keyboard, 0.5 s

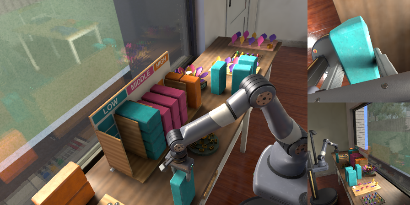R -14 880 617, 1 100 0, -83 1 56, 55. Base. Camera 1094, -9 60 80, 99 16 0

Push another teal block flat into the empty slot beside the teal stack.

> a8 r54 w10 k1 q2 j6 x3
